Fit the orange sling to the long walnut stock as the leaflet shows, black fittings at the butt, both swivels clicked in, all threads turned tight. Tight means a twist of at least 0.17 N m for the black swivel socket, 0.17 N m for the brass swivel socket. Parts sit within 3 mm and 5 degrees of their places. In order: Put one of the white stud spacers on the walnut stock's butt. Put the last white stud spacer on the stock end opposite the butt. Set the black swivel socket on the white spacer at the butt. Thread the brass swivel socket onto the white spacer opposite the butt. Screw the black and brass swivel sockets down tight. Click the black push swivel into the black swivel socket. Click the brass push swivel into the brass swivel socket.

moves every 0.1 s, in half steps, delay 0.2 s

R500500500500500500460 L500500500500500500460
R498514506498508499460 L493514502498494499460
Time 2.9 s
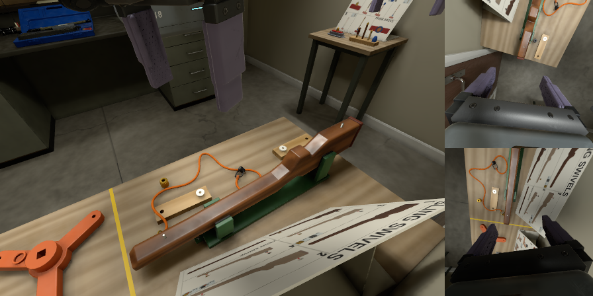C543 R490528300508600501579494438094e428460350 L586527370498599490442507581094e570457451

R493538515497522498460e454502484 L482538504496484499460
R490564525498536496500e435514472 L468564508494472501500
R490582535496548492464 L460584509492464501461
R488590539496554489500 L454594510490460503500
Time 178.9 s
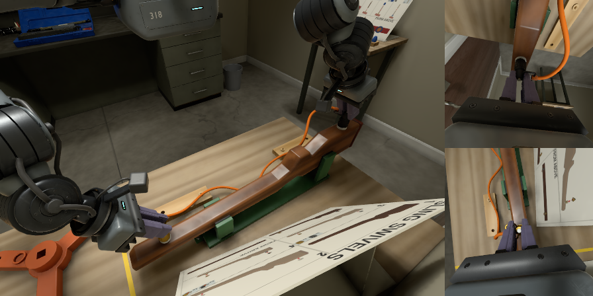C543 R465601298546585526550500413015e387506332 L578582365543587525450499587015e549480409

hold
hold
R501500498 L501498498
hold
hold
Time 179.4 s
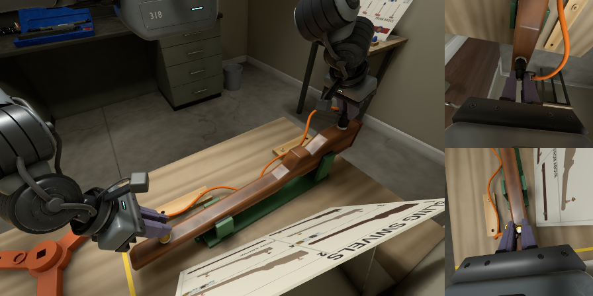C543 R465601298546585526550500413015e387506332 L578582365542587525450499587015e549480409

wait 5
R501500498500500500510 L501500498500500500510
R501500498500500500508 L501500498500500500508
hold
hold
L500500500
hold
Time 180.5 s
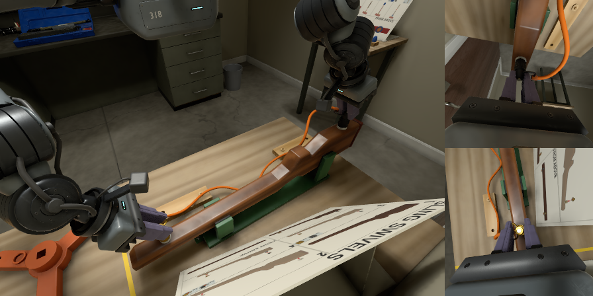C543 R466601298546585526550500413023e387506332 L578582364542587525450500587023e549480409

R497498500 L497498500
R494486498 L494486498
R489474494 L489474494
R486472492 L486472492
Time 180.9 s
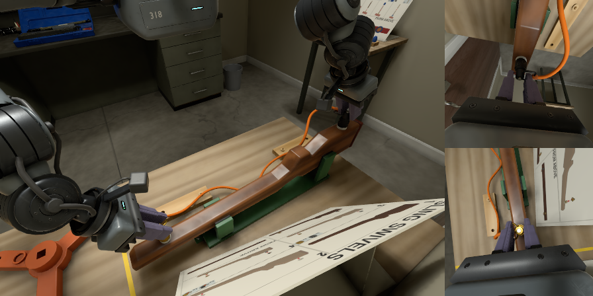C543 R465600298546585526550500413023e387505332 L578580364542587525450500587023e549479409

R488478493 L488478493
R494488498 L494488498
hold
R500500500
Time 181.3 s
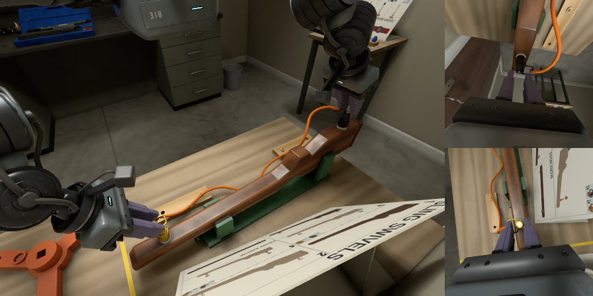C543 R463596296546585526550500413023e385503332 L575576363542587525450500587023e547477409

hold
R499498502499502502537 L499500502497500500537
R493492509492508507500 L494492508488496503500
R485482516486516512500 L486480517475490506500
R477472526478524518500 L479470527463486509500
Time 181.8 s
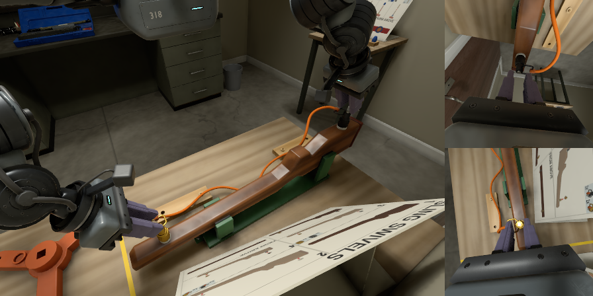C543 R463595296545585526549500413023e384503333 L575575363542587524450500587023e547476410

R473464532472532523500 L473464532453482514500e596462611
R470460535468534521500 L470460532449480516500e602482623
R470458535467534520500 L471456533450480519500
R469458534466534517500 L470458532453480521500
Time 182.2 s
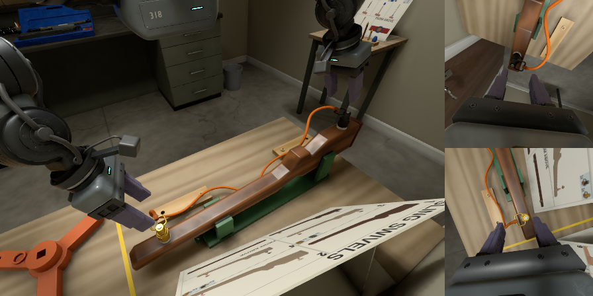C543 R458589302536593503533490406060e373497337 L571569368535594503441519578053e563467428

R472460529469532514500 L473460532457482520500e563520615
R477470523474526510500 L477470526466486517500e553536592
R486478515482516506500 L486478517477490513500
R495490506492508504500 L495490506489496507500
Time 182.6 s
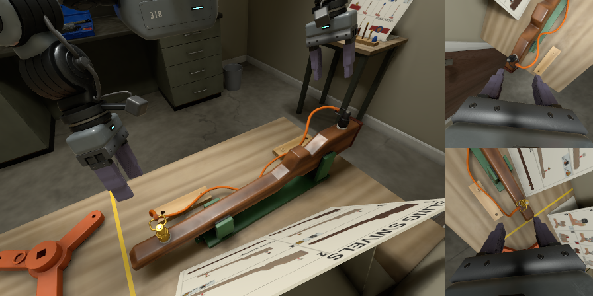C543 R450579310521593469509466406060e367491341 L563559376522593470425536556060e582470460

R499498502 L497498500
hold
hold
hold
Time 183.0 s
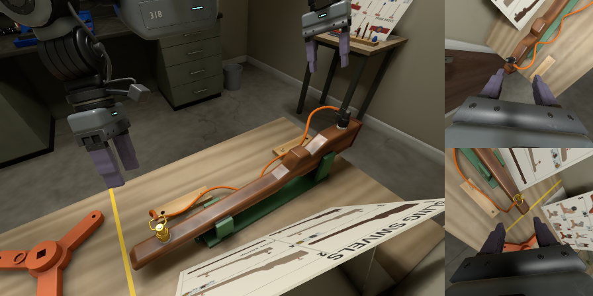C543 R449577311517591462505461408060e368490340 L562557378519591463422537551060e584472464

hold
hold
hold
hold
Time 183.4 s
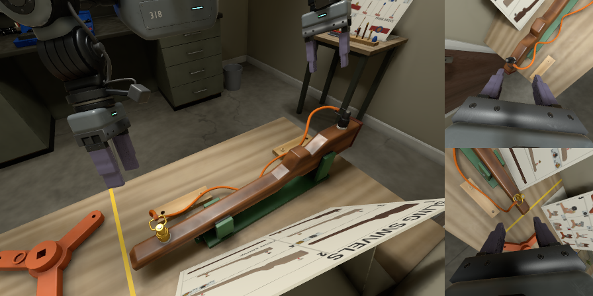C543 R449577311517591462505461408060e368490340 L562557378519591464422537551060e584471464

hold
hold
hold
hold
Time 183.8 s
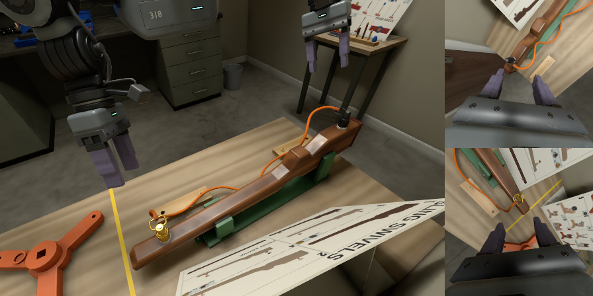C543 R449577311517591462505461408060e368490340 L562557378519591464422537551060e584471463

done
